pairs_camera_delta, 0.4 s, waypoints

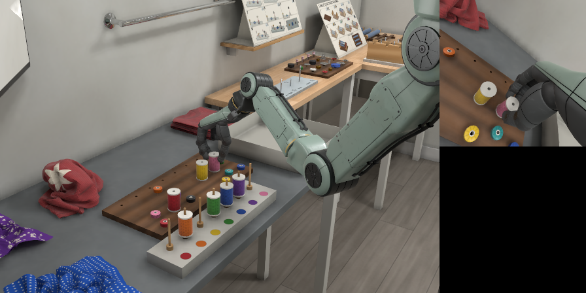R -16 25 1477, -1 91 42, -82 -24 52, 25, tips 20 33 149, 31 78 150, 8 78 150, -13 48 74. Base. Camera 701, 1 -91 -41

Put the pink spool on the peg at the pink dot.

position x=+26 y=-28 z=-51 grip=-15 thumb thumb_x=+1 thumb_y=+12 thumb_z=-3 index index_x=-1 index_y=-7 index_z=-2 middle middle_x=+0 middle_y=-6 middle_z=-2 ring ring_x=+0 ring_y=+1 ring_z=-4 | base forward=+0 left=+0 turn_left=+0.0
